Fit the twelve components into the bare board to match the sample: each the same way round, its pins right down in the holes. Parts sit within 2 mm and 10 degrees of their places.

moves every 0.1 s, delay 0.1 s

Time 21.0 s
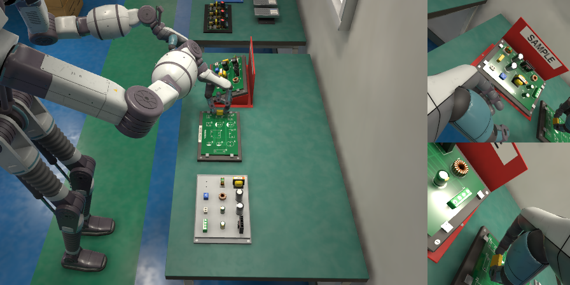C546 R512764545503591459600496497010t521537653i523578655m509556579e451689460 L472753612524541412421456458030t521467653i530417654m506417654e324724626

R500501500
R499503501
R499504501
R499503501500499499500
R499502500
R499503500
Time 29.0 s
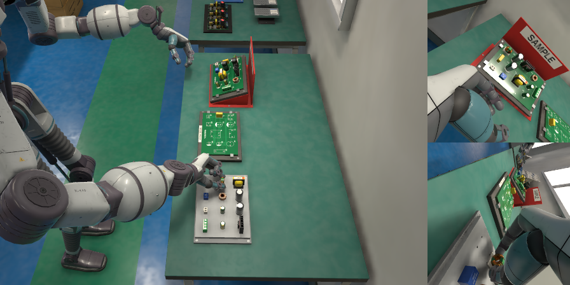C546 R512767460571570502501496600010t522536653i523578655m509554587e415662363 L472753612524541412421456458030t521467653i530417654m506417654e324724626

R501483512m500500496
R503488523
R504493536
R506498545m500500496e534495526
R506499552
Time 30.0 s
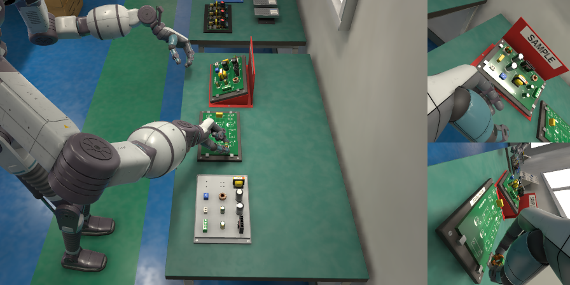C546 R517760501571570502501496600011t522536653i523578655m509556578e443659389 L472753612524541412421456458030t521467653i530417654m506417654e324724626

R505500555e529501545
R506499555e526502545
R506500554e522503545
R505500553e519504546
R505502546e515505541
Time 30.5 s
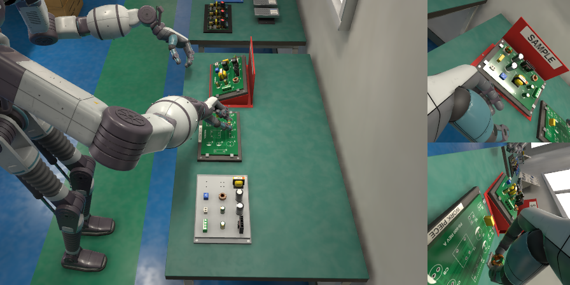C546 R520761529571570502501496600011t522536653i523578655m509556578e456660413 L472753612524541412421456458030t521467653i530417654m506417654e324724626

R503507537
R502510524
R501508512
R501506504
R500504501
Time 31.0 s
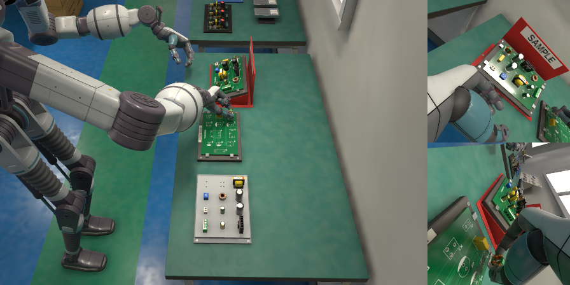C546 R522764544571570502502496600011t522536653i523578655m509556578e458664424 L472753612524541412421456458030t521467653i530417654m506417654e324724626

R500502500
hold
hold
hold
R500500500
R500501500
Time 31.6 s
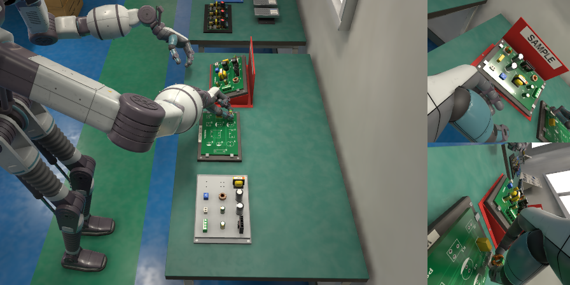C546 R522765544571570502501496600011t522536653i523578655m509556578e458665424 L472753612524541412421456458030t521467653i530417654m506417654e324724626

R500501500500501500500
R500502500
R500502500
R500503500
R500503500
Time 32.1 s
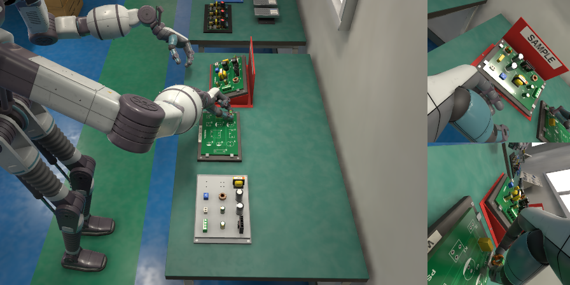C546 R522766544571570501502496600011t522536653i523578655m509556578e458666425 L472753612524541412421456458030t521467653i530417654m506417654e324724626

R500503500
R500502500
R500501500
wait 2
Rt501506499i501494499
Rt500502500i500498500
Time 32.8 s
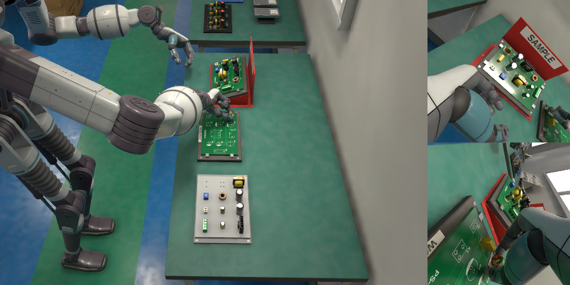C546 R522767544571570501502496600011t522536653i523578655m509556578e458667425 L472753612524541412421456458030t521467653i530417654m506417654e324724626

Rt500499500i500501500
hold
Rt500499500
Rt500499500i500501500
Rt500497500i499503500
Rt500493500i499508500m500499504
Rt500494500m500499507
Rt500497500m500500507
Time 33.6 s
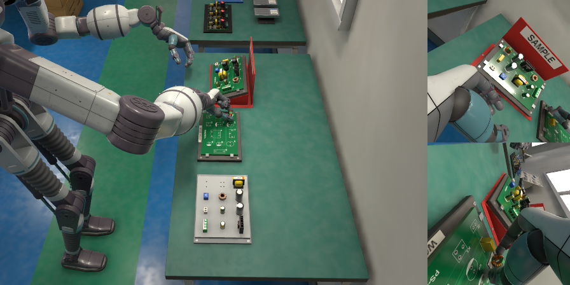C546 R522767544571570501502496600019t521530653i522585655m509556580e458667425 L472753612524541412421456458030t521467653i530417654m506417654e324724626

Ri500501500m500500507
Rm500500507
Rm500498505
R500497500m500499504
R500493500
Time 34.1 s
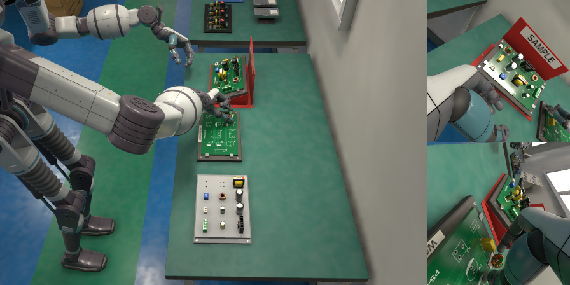C546 R522767544571570501502496600022t521529653i522588655m509554591e458667425 L472753612524541412421456458030t521467653i530417654m506417654e324724626

R500488500m500500502
R500486500
R501487499e504486499
R500491500
hold
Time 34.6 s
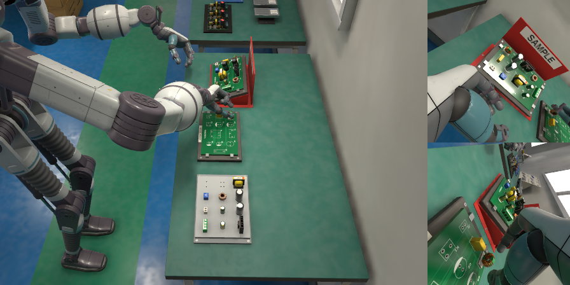C546 R522761543571570501502496600022t521529653i522587655m509554593e459661424 L472753612524541412421456458030t521467653i530417654m506417654e324724626

R500500500
hold
hold
R499497495t500501500i500499500
R498495488
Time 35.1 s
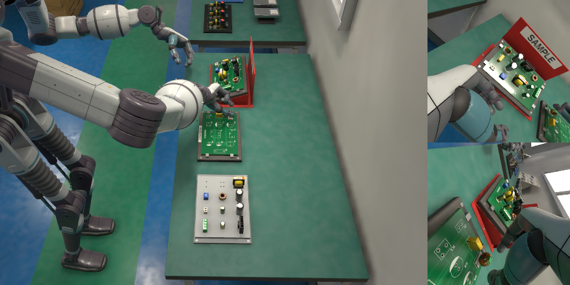C546 R522760544571570501502496600022t521529653i522587655m509554593e459661423 L472753612524541412421456458030t521467653i530417654m506417654e324724626

R498493476500500499500
R496494465500500498500
R495496455500500497500e484498458
R494498449e480499454
R495500446500500498500e475501453
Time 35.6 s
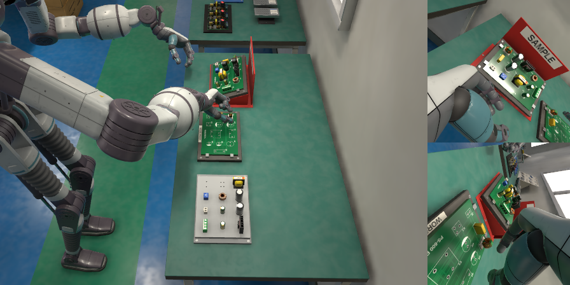C546 R520757527573568501502496600020t521530653i522587655m509554593e453659405 L472753612524541412421456458030t521467653i530417654m506417654e324724626

R495500446500500497500e472503454
R495501447500499497500e470503455
R494502447500499497500e468504457
R495501447500500497500e465504458
R495500446500500497500e463504460
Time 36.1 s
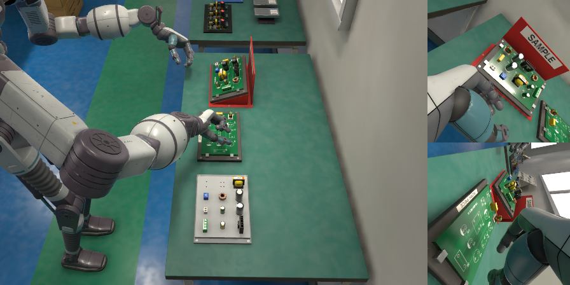C546 R517757499576564502501496600020t521530653i522587655m509554593e437661381 L472753612524541412421456458030t521467653i530417654m506417654e324724626

R494502446500500497500e460506462
R494501447500500497500
R495501447500500497500
R495502446500500497500
R495503447500500497500
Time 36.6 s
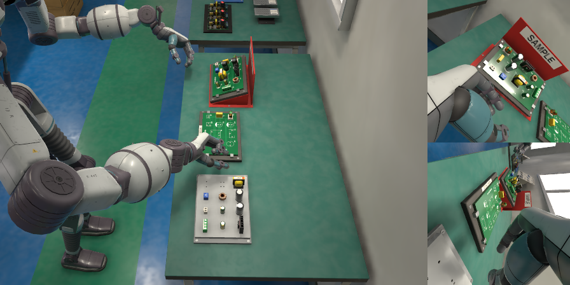C546 R514758470579561502501496600020t521530653i522587655m509554593e414664363 L472753612524541412421456458030t521467653i530417654m506417654e324724626

R495504450500500497500
R496509460
R497514470500500498500
R499517480500500498500
R499520488
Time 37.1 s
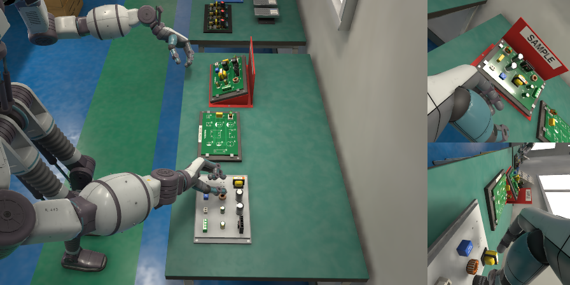C546 R512762449581558502500496600020t521530653i522587655m509554593e394676357 L471753612524541412421456458030t521467653i530417654m506417654e324724626

R500518494
R499515498
R500509499
R500505501
R500503501
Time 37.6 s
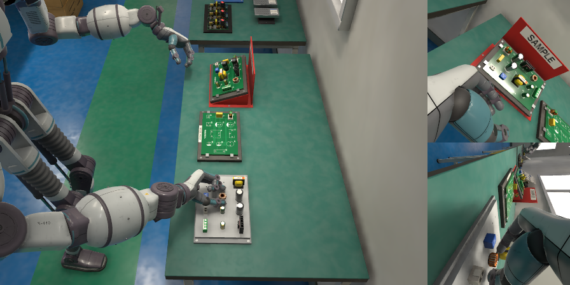C546 R512769446582557502500496600020t521530653i522587655m509554593e389684359 L472753612524541412421456458030t521467653i530417654m506417654e324724626

hold
hold
hold
Rt500503500i500495500
Rt500505500i501493500
Ri501493500
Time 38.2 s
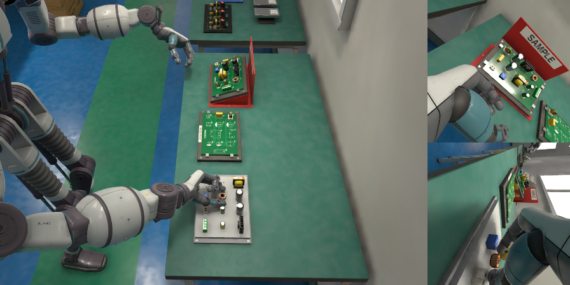C546 R512770446582557502500496600016t521532653i523583655m509554593e389684359 L472753612524541412421456458030t521467653i530417654m506417654e324724626

Rt500504500i501493500
Rt500504500i501493500
Rt500501500i500496500
Rt500503499i500496498m500500499
Rt501507498i501493497m500500497
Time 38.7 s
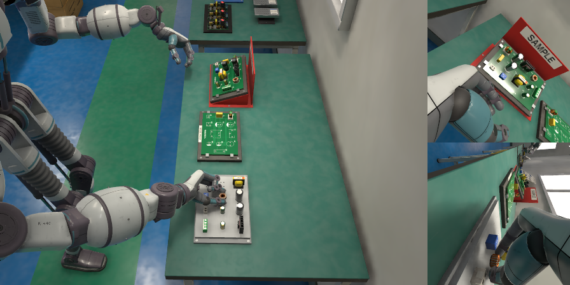C546 R512770446582557502500496600011t521534654i523577656m509554593e389684359 L472753612524541412421456458030t521467653i530417654m506417654e324724626

Rt501509498i502492497m500499496
Ri501492498m500500496
R500497500m500500496
R500493500m500500496
R501487501m500500496
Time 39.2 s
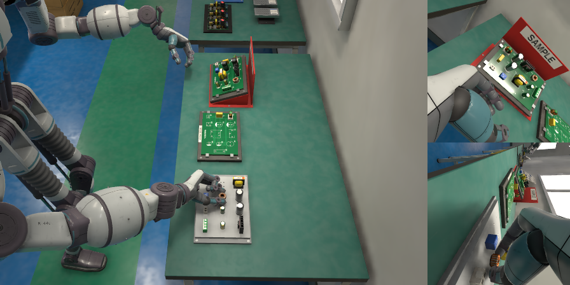C546 R512768446582557502500496600010t522535653i524577655m509554587e390683359 L472753612524541412421456458030t521467653i530417654m506417654e324724626

R500483505
R502483513m500500496
R503488523
R505494536m500500496e537482509
R506498545e545484517
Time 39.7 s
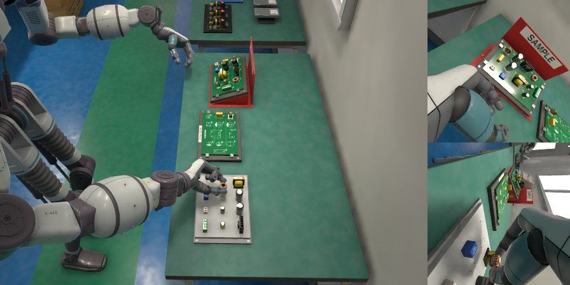C546 R513762455582557502500496600010t522535653i524577655m509554581e401674359 L471753612524541412421456458030t521467653i530417654m506417654e324724626

R507499553e549487523
R507500555m500502498e548491528
R507501555e545495531
R508499555e542497533
R507500554e539499535
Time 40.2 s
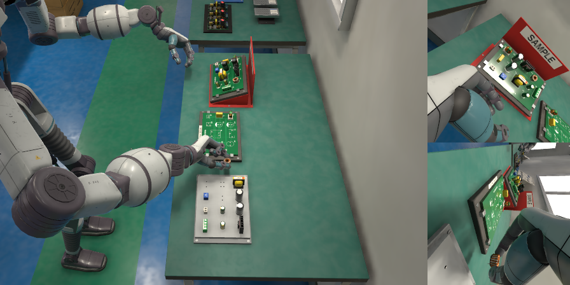C546 R517762484582557502500496600011t522535653i524577655m509556578e424670374 L472753612524541412421456458030t521467653i530417654m506417654e324724626

R506500553e536501536
R506501547e529503534
R505506538e521506530
R503508525e513508521
R501510513
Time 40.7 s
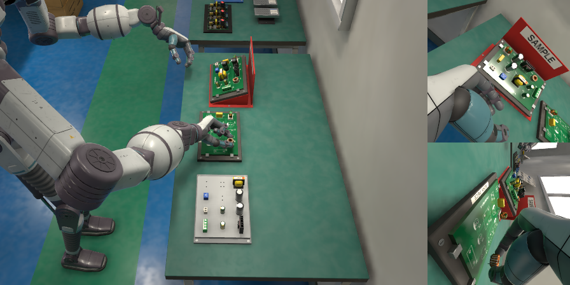C546 R521764506582557502500496600011t522535653i524577655m509556578e438673390 L472753612524541412421456458030t521467653i530417654m506417654e324724626

R499509505
R501503501
hold
hold
hold
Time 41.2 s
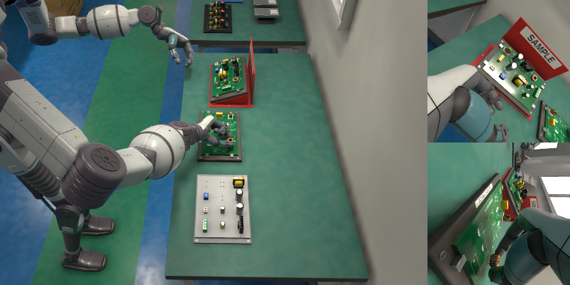C546 R520766507582557502500496600011t522535653i524577655m509556578e438675391 L472753612524541412421456458030t521467653i530417654m506417654e324724626

hold
R499501501500501500500
R499502501500503500500
hold
R500501500
R500502500
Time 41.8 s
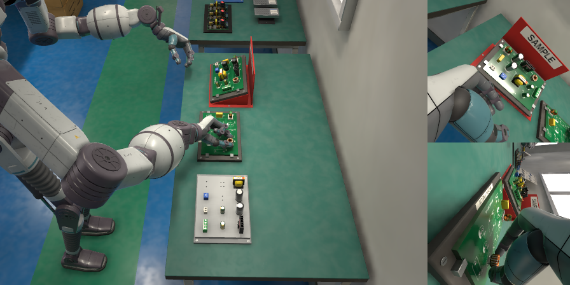C546 R520767507582557500503496600011t522535653i524577655m509556578e438676392 L472753612524541412421456458030t521467653i530417654m506417654e324724626

R500503500
R500503500
R500503500
hold
R500501500
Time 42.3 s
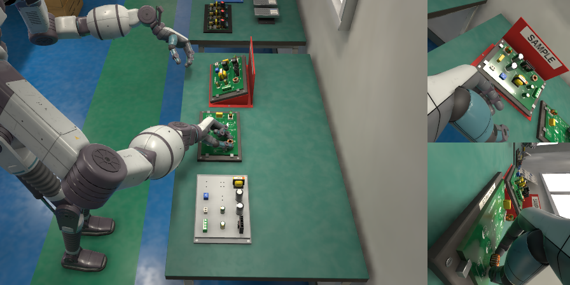C546 R520768507582557500503496600011t521535653i523577655m509556578e437677392 L472753612524541412421456458030t521467653i530417654m506417654e324724626

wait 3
Rt501504499i501496499
Rt501500500i500499500
Rt500499500i500501500
Rt500499500
Rt500499500i500501500
Rt500499500i500501500
Rt500495500i499505500m500500501
Rt500494500i499508499m500499506
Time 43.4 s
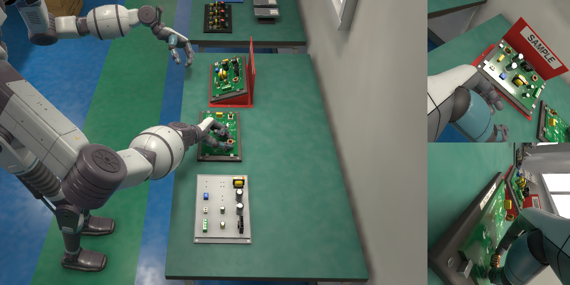C546 R520769507582557500503496600015t521533653i523580655m509556578e437677392 L472753612524541412421456458030t521467653i530417654m506417654e324724626

Rt500496500i499506500m500499507
Rt501499500m499500507
Rt501501500i500501500m499500507
Rm500499506
R500499500t500501500m500499505
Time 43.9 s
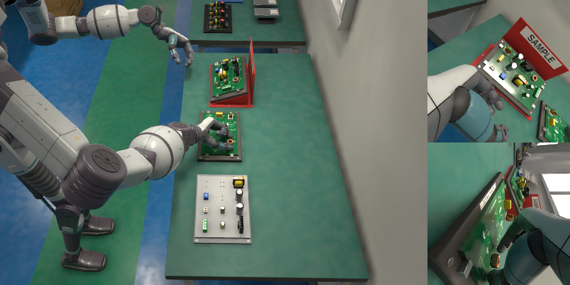C546 R520769507582557500503496600021t521529653i523587655m508555589e437677392 L472753612524541412421456458030t521467653i530417654m506417654e324724626

R500497500m500500503
R500494500m500500502
R501491500
R501490500m500500501
R501492499
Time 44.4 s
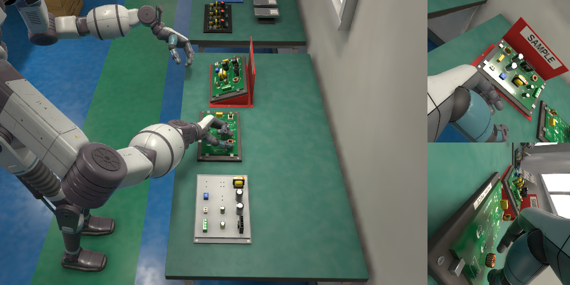C546 R521765507582557500503496600020t521530653i523587655m509554592e438674392 L472753612524541412421456458030t521467653i530417654m506417654e324724626

R500496499
R500498500
hold
hold
hold
R500496496500502500500t500503500i500497500
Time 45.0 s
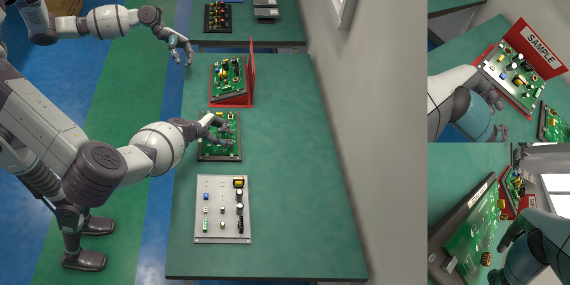C546 R520764507582557500503496600020t521530653i523587655m509554593e438673391 L472753612524541412421456458030t521467653i530417654m506417654e324724626

R500491492500505501500t500504500i500496500
R501486484500509501500t500504500i500496500e501485493
R502484478500512501500e500484491
R503487471500515502500t500506499i501495499m500500497e497489489
R503494467501518502500t500499500i500499500m500501500e494496490
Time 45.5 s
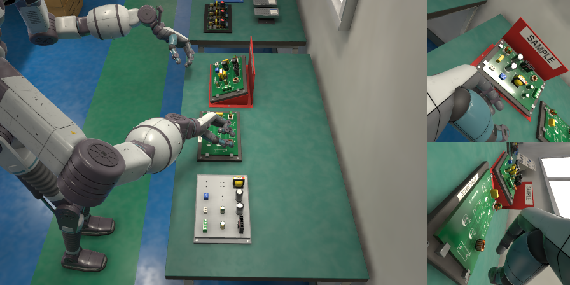C546 R521757497580559486520496598013t522535653i523582655m509554592e438667387 L472753612524541412421456458030t521467653i530417654m506417654e324724626

R503497466501519502500t500502499i500497499m500500499
R504498466501519502500t500498501i500501501m500500502
R504500465500519502500
R504500465500519501500e495503495
R504499465501519501500e496501496
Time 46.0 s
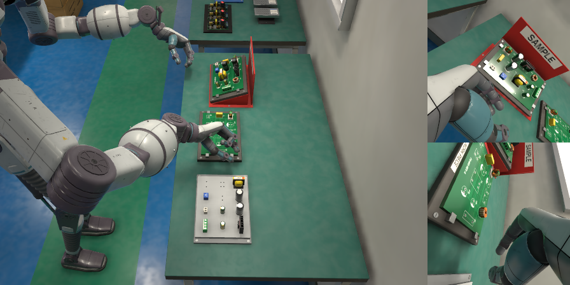C546 R523757478568562462552495585013t522534654i523582655m509554593e434668383 L472753612524541412421456458030t521467653i530417654m506417654e324724626

R505499465501520501500e496502497
R505499465501520501500e496503497
R504500465501519501500e496504498
R505500464501519501500e497503498
R506498464501519501500
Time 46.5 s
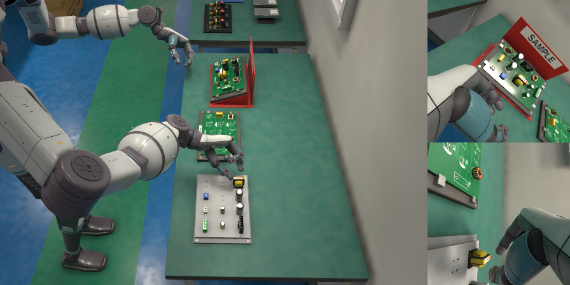C546 R524757458550565443578495562013t522534654i523582655m509554593e432669380 L472753612524541412421456458030t521467653i530417654m506417654e324724626

R505500464501519501500
R506500464501519501500
R506500464501520501500e499501500
R506499463501520501500
R506499463502519500500
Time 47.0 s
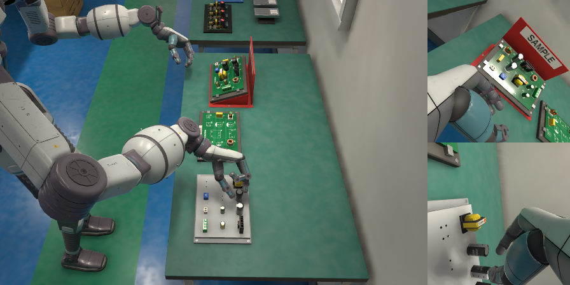C546 R526756438526568431595495532013t522534654i523582655m509554593e430670380 L472753612524541412421456458030t521467653i530417654m506417654e324724626

R505503463502519500500e499502500
R505508465501518500500e501504503
R505514470501515500500e502507505
R503520477501512500500e501510506
R502519485500508500500
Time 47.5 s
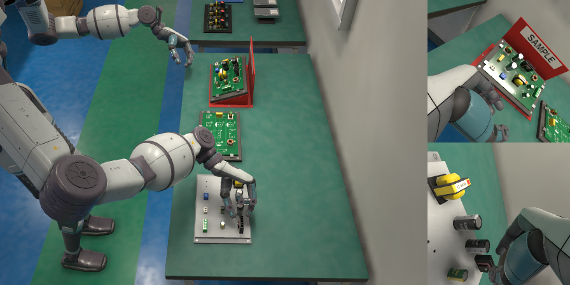C546 R527762421505570429600495503013t522534654i523582655m509554593e430673381 L472753612524541412421456458030t521467653i530417654m506417654e324724626

R502515493
R501512498
R500509500
hold
R500501500
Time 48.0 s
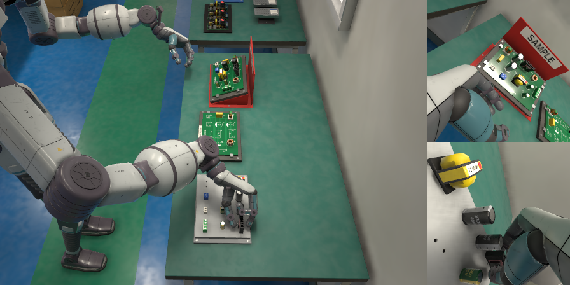C546 R527768419503570429600495500013t522534654i523582655m509554593e430676383 L472753612524541412421456458030t521467653i530417654m506417654e324724626

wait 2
Rt500505500i500495500
Rt500507500i501494500
Ri501494500
Rt500506500i501494500
Rt500501500i500494500
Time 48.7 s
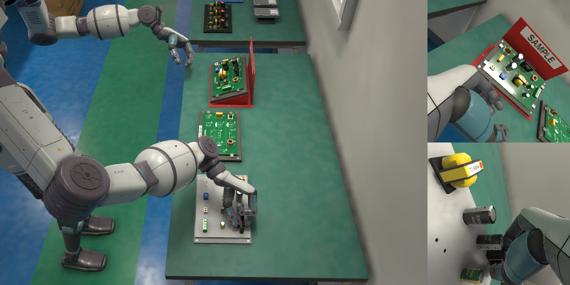C546 R527768419503570429600495500004t522540654i524576655m509554593e430676383 L472753612524541412421456458030t521467653i530417654m506417654e324724626

Rt500503499i500497499
Rt500507498i500495498m500500498
Rt501511497i501493497m500499496
R500498500
R500492500t501510497i502491497m500500496
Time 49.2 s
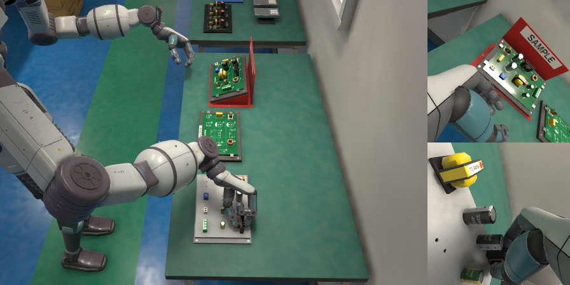C546 R527768419503570429600495500002t521542653i524574655m509554590e430676383 L472753612524541412421456458030t521467653i530417654m506417654e324724626

R500485500m500500496
R500479501m500500496
R499477506e503489496
R499476513500501500500m500500496e506489501
R500480523e510495508
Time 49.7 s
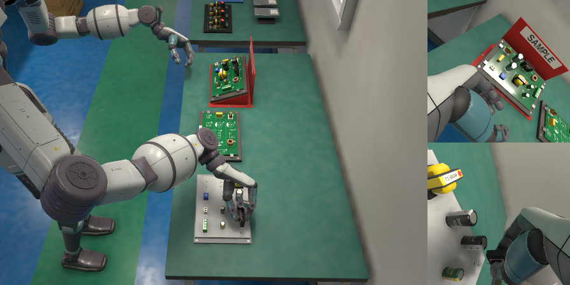C546 R527757422503570429600495500002t521542653i525574655m509554585e431672381 L472753612524541412421456458030t521467653i530417654m506417654e324724626

R500487535e514502517
R498496545i501491498m500501497e517508524
R499497550e519509530
R498499553e519511533
R498500553m500501498e519511535
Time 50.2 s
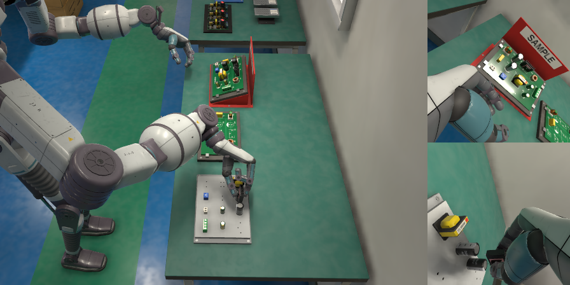C546 R526754445503570429600495499002t521542653i524574655m509555580e439675393 L472753612524541412421456458030t521467653i530417654m506417654e324724626

R498500552e518511537
R499499552e516510538
R498500553e515510540
R498501553e514509541
R498501552e513509541
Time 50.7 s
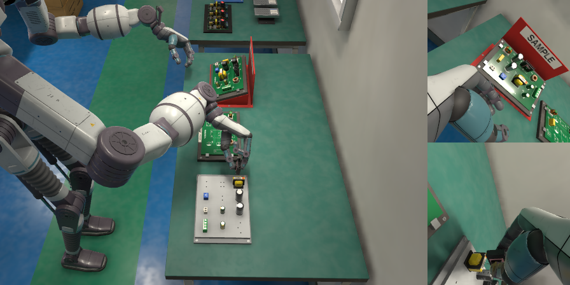C546 R525754472503570429600495499003t521542653i524574655m509556579e447681414 L472753612524541412421456458030t521467653i530417654m506417654e324724626

R498500552e512508542
R498500552500499500500e511507544
R498499552e509506545
R498500552e507506547
R498503553e506506548
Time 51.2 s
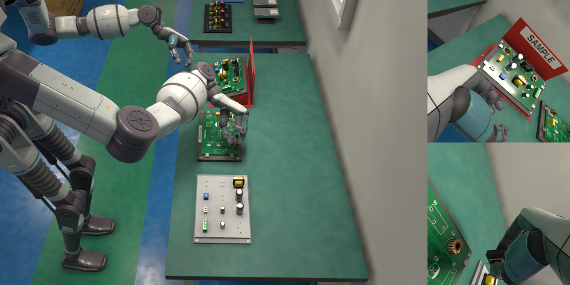C546 R524754499503570428600495499003t521542653i524574655m509556579e452684437 L472753612524541412421456458030t521467653i530417654m506417654e324724626

R499505550e503506548
R498510545e500507545
R498515536
R498519525
R499517514
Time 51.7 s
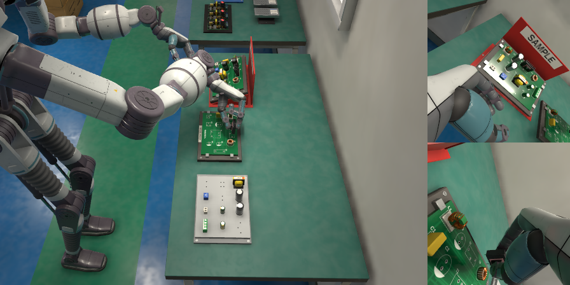C546 R523760521503570428600495499003t521542653i524574655m509556579e452688459 L472753612524541412421456458030t521467653i530417654m506417654e324724626

R500512506
R500509501
R500506500
R500503500
hold
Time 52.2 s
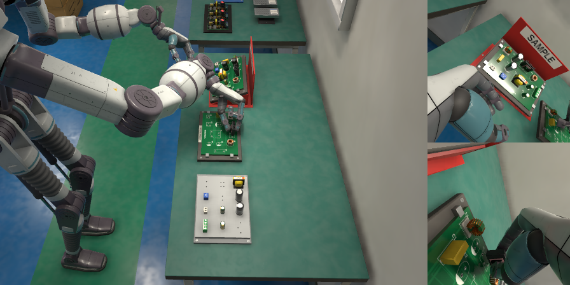C546 R523765522503570428600495500003t521542653i524574655m509556579e451690462 L472753612524541412421456458030t521467653i530417654m506417654e324724626

hold
R498501500500501495500
R497502499500501491500t502508498
R497502500500501492500
R500501500
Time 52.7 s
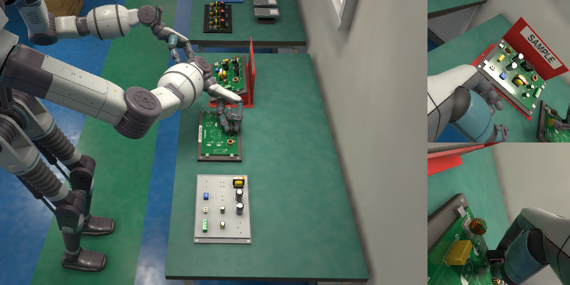C546 R523765522509570429599486498003t522542653i524574655m509556579e450692461 L472753612524541412421456458030t521467653i530417654m506417654e324724626

R500502500
R500503500500500499500
R500503500
R500503500
R500502500
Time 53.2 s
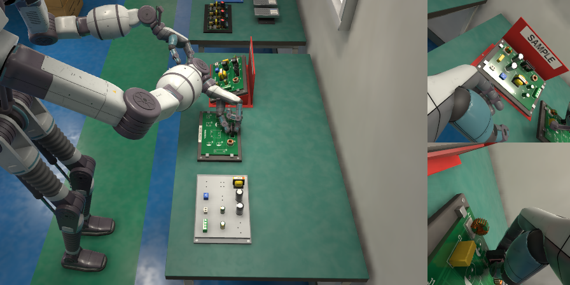C546 R523767522510569429599484498003t522542653i524574655m509556579e449693462 L472753612524541412421456458030t521467653i530417654m506417654e324724626

R500502500
hold
hold
Rt501507499i500493498
Rt500502499i500498499
Rt500499500i500501500
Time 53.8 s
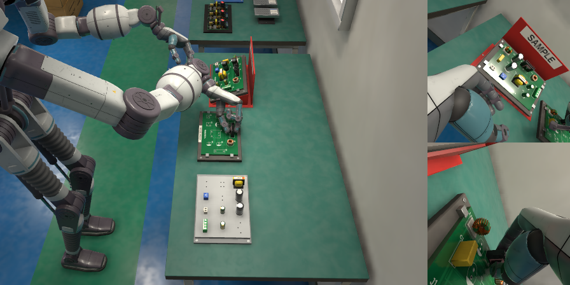C546 R523767522510569429599484498003t521541654i524574655m509556579e449693462 L472753612524541412421456458030t521467653i530417654m506417654e324724626

hold
Rt501499500
Rt501499500i500501500
Rt501497500i500503500
Rt500493500i499507500m500499503
